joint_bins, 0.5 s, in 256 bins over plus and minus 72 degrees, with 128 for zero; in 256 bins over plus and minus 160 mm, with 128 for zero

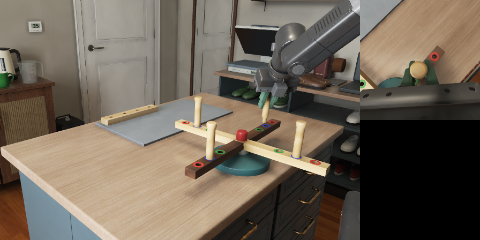R joints 13 15 120 -46 29 -99, 415 -200 135, 30 -43 -85, -82 -57 -1, 18. Torso joints 487. Base. Camera 205 718 397, 45 -83 -33, -87 -49 3

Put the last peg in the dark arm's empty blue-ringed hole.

131 129 130 124 124 131 0 128 128 128 128
